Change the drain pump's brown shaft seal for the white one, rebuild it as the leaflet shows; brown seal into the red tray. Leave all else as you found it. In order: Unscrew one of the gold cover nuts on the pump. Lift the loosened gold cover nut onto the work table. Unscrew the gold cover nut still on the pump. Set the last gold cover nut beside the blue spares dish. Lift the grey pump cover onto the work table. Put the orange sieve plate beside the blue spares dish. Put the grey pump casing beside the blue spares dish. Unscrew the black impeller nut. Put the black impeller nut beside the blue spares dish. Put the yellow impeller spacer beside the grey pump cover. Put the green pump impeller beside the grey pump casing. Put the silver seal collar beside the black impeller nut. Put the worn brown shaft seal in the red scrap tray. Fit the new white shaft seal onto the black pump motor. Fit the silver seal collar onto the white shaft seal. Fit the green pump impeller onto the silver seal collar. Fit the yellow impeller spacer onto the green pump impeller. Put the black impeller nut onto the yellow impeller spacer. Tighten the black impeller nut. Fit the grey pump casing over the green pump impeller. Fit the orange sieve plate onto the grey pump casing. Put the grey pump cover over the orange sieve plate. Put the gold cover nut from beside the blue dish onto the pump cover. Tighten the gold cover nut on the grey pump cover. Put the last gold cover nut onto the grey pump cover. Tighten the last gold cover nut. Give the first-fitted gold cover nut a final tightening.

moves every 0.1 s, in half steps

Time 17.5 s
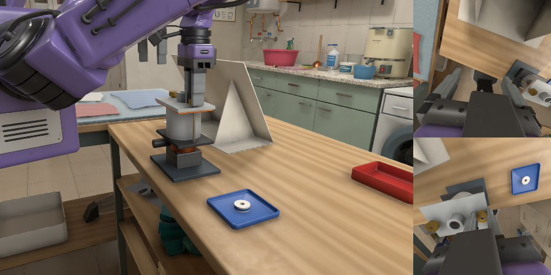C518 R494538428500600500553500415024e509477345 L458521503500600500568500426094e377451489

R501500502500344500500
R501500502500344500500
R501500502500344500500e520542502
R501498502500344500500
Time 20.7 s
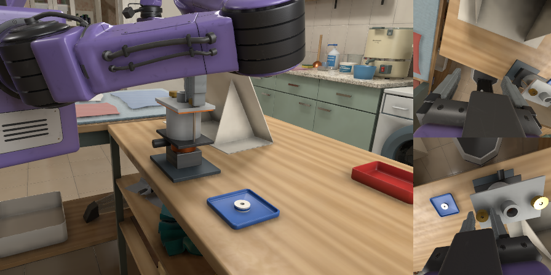C518 R495538428500600500469500595036e517499349 L458521503500600500568500426094e377451489

R500500500500656500500
R500500500500656500500e491466492
R498500501500656500500
R498500501500656500500
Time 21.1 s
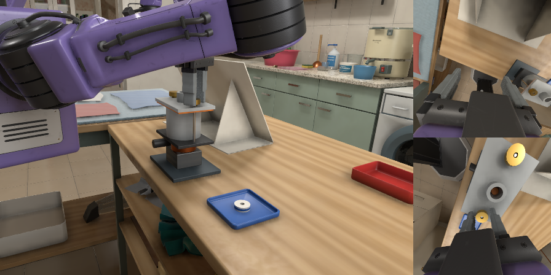C518 R494538428500600500554500584036e516493347 L458521503500600500568500426094e377451489

R500500500500656500500e489464493
R500498500500656500500
R500498500500656500500e488468495
R500498500500656500500
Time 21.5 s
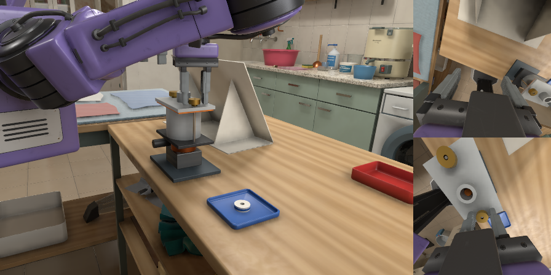C518 R494538428500600500599500511036e514487346 L458521503500600500568500426094e377451489

R500500500500656500500
R500500500500656500500e481460495
R499500498500656500500
R499500498500656500500e480462498
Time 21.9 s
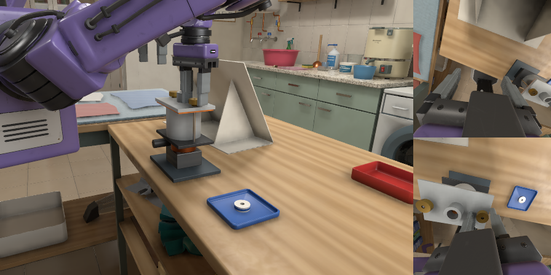C518 R494538428500600500571500430036e511480346 L458521503500600500568500426094e377451489

R500498500500658500500
R500498500500658500500e476458498
R500498500500656500500
R500500500502656499500e468454500
